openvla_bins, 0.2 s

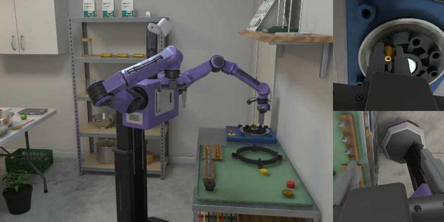R 24 -27 1473, 0 97 25, -100 3 -9, 94. L 608 69 2167, 0 97 25, -12 25 -96, 15. Base. Camera 705, 0 -97 -25

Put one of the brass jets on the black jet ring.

128 128 128 128 128 128 255 128 133 129 128 128 128 0 128 128 128
